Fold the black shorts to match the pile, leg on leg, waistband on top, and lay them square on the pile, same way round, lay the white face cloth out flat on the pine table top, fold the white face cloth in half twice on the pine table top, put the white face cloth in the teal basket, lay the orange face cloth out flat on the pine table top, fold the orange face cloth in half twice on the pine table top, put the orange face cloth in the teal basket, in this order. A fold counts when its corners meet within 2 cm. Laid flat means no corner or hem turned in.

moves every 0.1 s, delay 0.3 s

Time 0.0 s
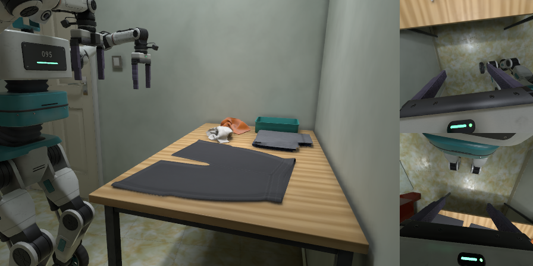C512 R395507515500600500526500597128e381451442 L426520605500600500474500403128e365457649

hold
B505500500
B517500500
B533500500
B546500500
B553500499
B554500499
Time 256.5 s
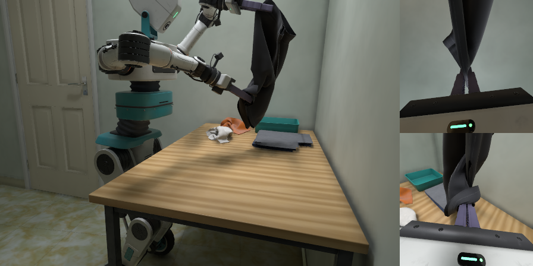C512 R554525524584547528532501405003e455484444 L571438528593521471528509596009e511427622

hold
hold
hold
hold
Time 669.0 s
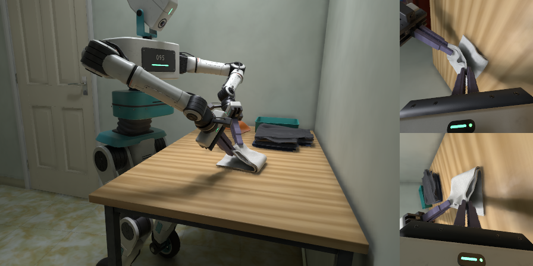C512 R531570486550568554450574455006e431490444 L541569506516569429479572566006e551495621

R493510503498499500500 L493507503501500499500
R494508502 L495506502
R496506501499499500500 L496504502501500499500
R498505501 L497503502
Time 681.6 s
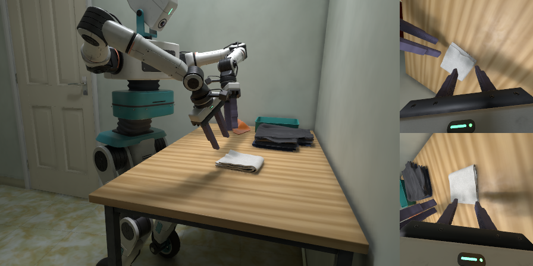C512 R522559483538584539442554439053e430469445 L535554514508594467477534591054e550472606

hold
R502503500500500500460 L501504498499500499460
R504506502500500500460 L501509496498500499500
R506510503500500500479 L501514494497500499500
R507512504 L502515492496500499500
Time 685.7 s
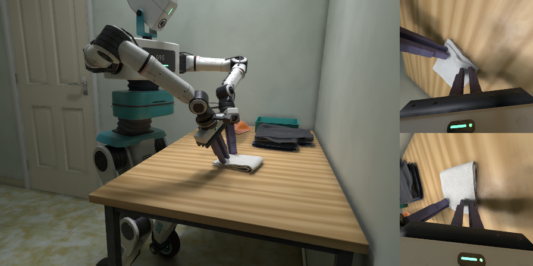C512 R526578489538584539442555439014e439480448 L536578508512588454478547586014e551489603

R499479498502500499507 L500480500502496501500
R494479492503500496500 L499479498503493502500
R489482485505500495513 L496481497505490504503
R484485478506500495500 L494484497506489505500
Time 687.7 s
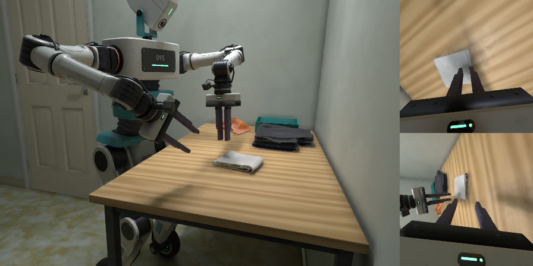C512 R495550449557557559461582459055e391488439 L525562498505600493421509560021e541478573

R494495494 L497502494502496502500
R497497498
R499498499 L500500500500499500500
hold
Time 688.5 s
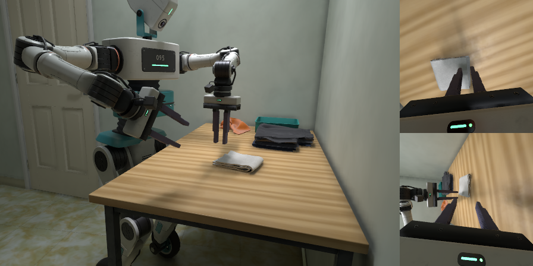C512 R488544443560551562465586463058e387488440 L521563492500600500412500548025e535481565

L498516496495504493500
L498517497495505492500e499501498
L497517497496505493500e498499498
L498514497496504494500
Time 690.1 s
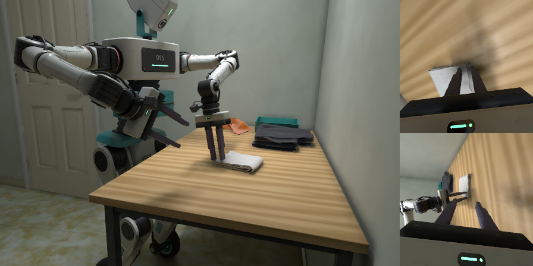C512 R488544443560551562465586463058e387489440 L520579490517598488420520557028e534485563

hold
hold
hold
hold
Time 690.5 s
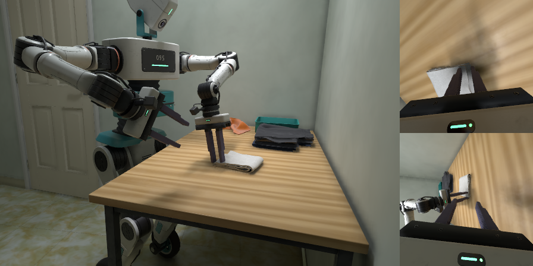C512 R488544443560551562465586463058e387489440 L520581490517598488420521557028e534487563

L500501500500500500496
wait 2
L500500500
L500500500499500500497
L500500500499500499497
L499501500499500498496
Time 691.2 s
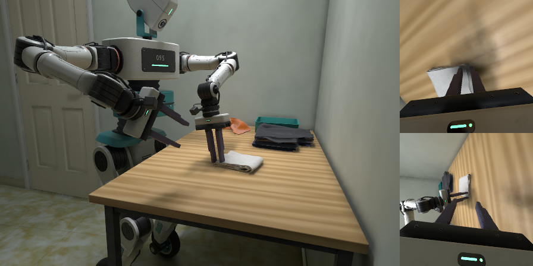C512 R488544443560551562465586463058e387489440 L520581490517598488420521557024e534487563

L499501500499500497500
L499501501498500498500
L500501501498500498500
L500501501499500498500
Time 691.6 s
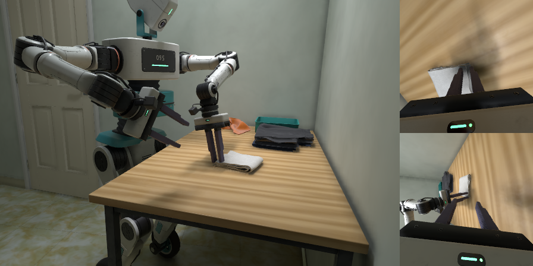C512 R488544443560551562465586463058e387489440 L520581490519597487421523556021e534486563

hold
hold
hold
hold
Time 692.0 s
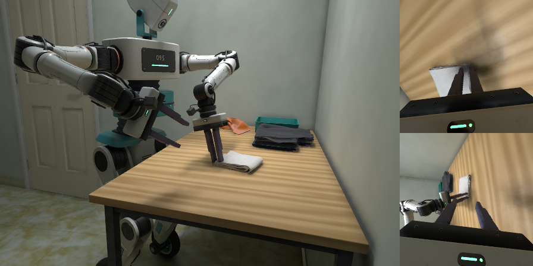C512 R488544443560551562465586463058e387489440 L520581490522596484422527556018e534486563

hold
L500497500
L500493500
L500489500
L501485500500500500508
L503481499501500502500e501488502
L505480499502499504517
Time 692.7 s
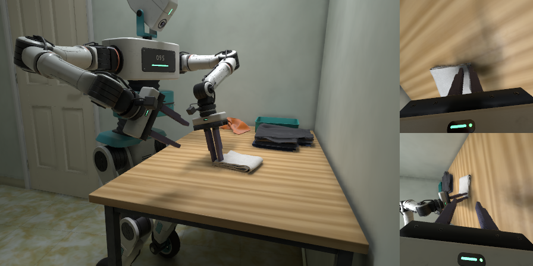C512 R488544443560551562465586463058e387489440 L520579490522596484422527556017e534485563

L510481498503498504500
L515486499503498505519
L518488498503499505500
L520491498503499505509
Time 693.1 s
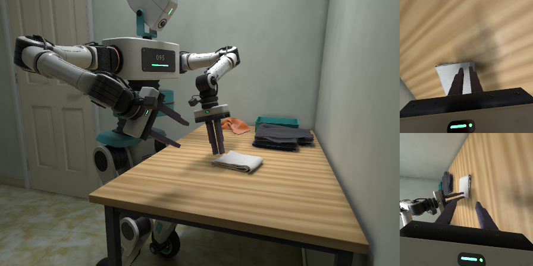C512 R488544443560551562465586463058e387488440 L521572490520597486421524556023e535480564

L520494497503499505500
L521497497504499505509
L522498497504498505500
L522499497503498505506
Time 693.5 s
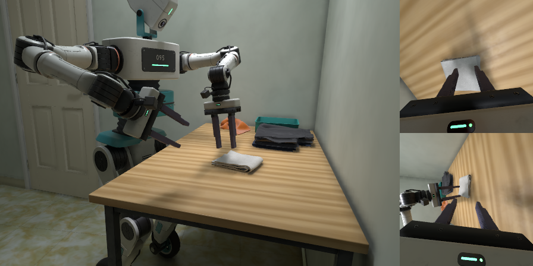C512 R488544443560551562465586463058e387488440 L528566489513599491418515555051e536480566

L518500497503499504500
L515501497502499503500
L512501498502499502500
L508500499501499502500
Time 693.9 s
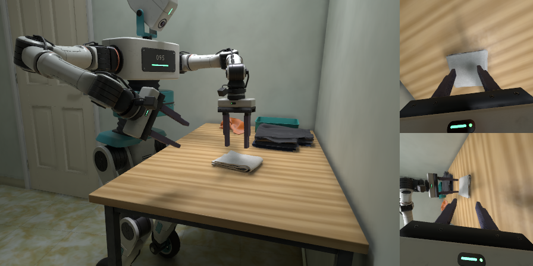C512 R488544443560551562465586463058e387488440 L537565488504600497416505554066e535484564

L504499499
L502500499500500500503
hold
L500500500
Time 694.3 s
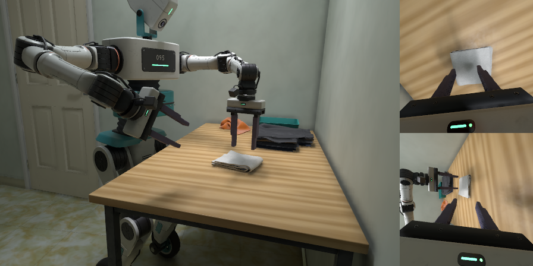C512 R488544443560551562465586463058e387488440 L543565487500600500415500553066e532487560

hold
hold
hold
L501502500
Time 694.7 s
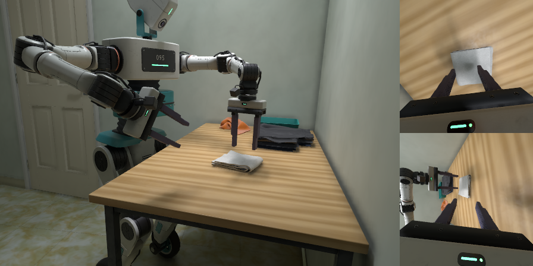C512 R488544443560551562465586463058e387488440 L543565486499600500415499553069e531487560

L501505501
L501508501
L502510501
L502511501
L501511501
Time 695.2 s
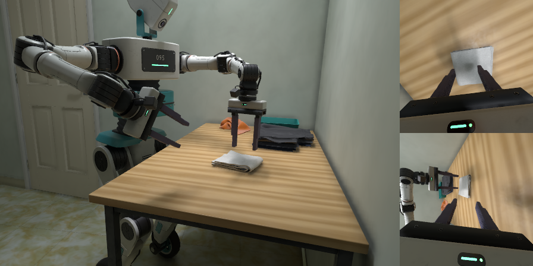C512 R488544443560551562465586463058e387488440 L543566487500600500415500553069e531487560

L501512501e499502500
L501513501
L501512500
L500512500
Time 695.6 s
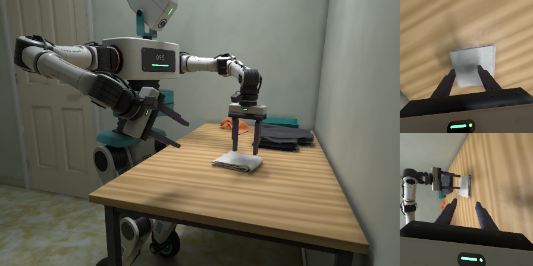C512 R488544443560551562465586463058e387488440 L544571487500600500415500553069e531490560

L500511500
L500511500
L500509500
L500505500
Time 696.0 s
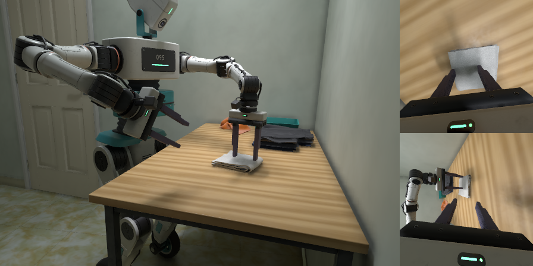C512 R488544443560551562465586463058e388488440 L544576487500600500415500553069e531492559

L500503500500500500497
L500502500500500500496
L500501500500500500509
hold
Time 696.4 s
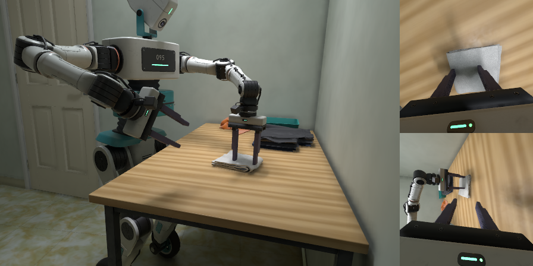C512 R488544443560551562465586463058e388488440 L544580487500600500415500553069e530494559

hold
hold
hold
hold
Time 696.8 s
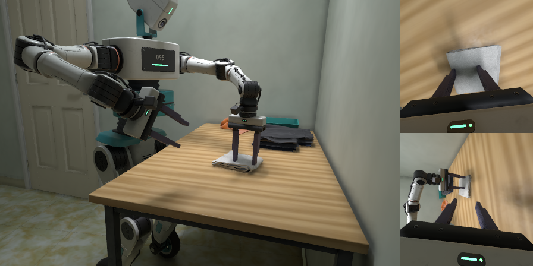C512 R488544443560551562465586463058e388488440 L544580487500600500415500553065e530495559

hold
L500501500
L500502500
hold
L500502500
hold
L500502500
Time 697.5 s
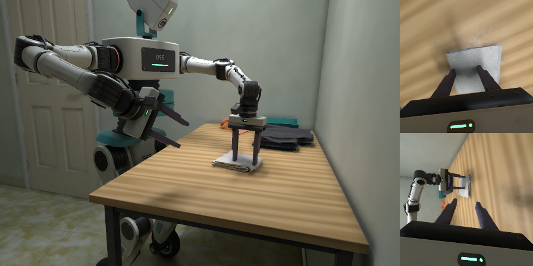C512 R488544443560551562465586463058e388488440 L544580487500600500415500553068e530495559

hold
L500502500
L500502500500500499494
hold
L500502500500500500500
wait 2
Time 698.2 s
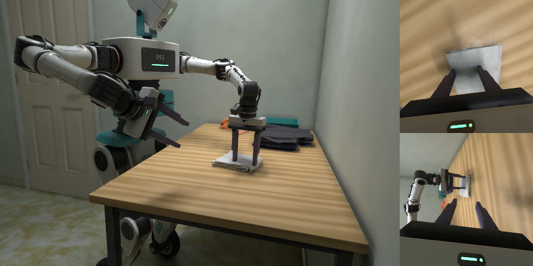C512 R488544443560551562465586463058e388488440 L544580487500600500415500553068e530495559

hold
L500502500500500500494
L500503500
hold
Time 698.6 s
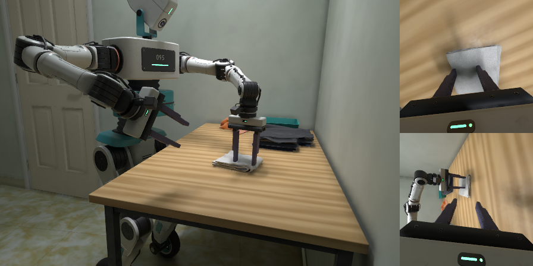C512 R488544443560551562465586463058e388488440 L544580487500600500415500553062e530495559

L500502500
L500502500500500500494
hold
hold
hold
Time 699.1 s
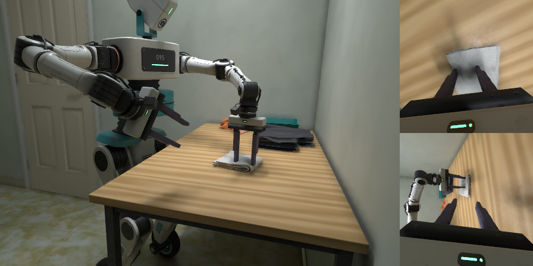C512 R488544443560551562465586463058e388488440 L544581487500600500415500552056e530495559

L501503500500500500494
hold
hold
hold
L500502500500500499494
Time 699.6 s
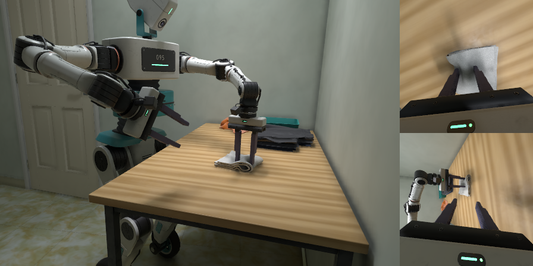C512 R488544443560551562465586463058e388488440 L544581487500600500415500552045e530495559

hold
L500503500
hold
L500503500500500500493
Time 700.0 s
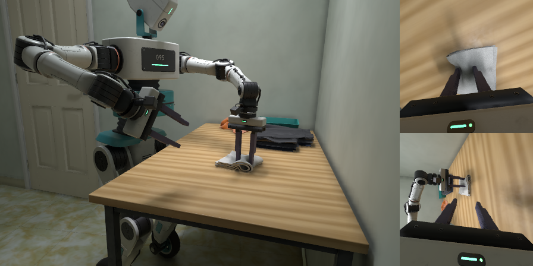C512 R488544443560551562465586463058e388488440 L544581487500600500415500552040e530495559

hold
hold
hold
L501502500500500500493
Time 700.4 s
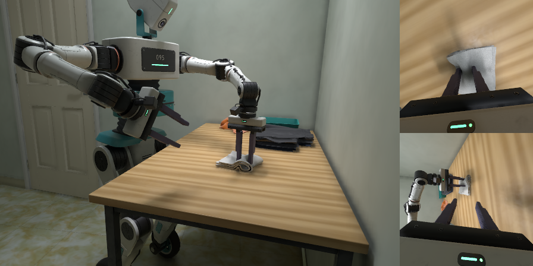C512 R488544443560551562465586463058e388488440 L544581487500600500415500552034e530495559

hold
L500503500
hold
L501503500500500500492
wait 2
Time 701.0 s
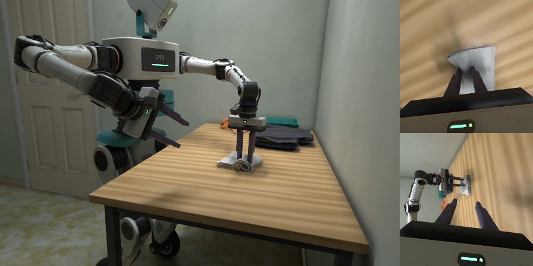C512 R488544443560551562465586463058e388488440 L544581487500600500415500552029e530495559

hold
L500504500500500500490
L500503500500500500490
hold
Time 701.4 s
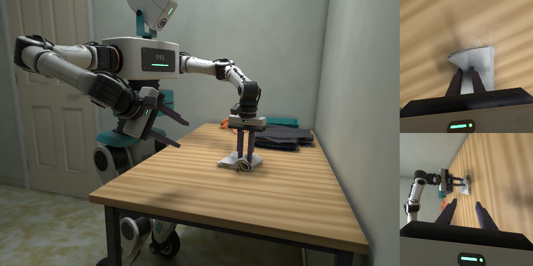C512 R488544443560551562465586463058e388488440 L544580487500600500415500552025e530495559

hold
L500504500500500500490
hold
L500504501500500500490
hold
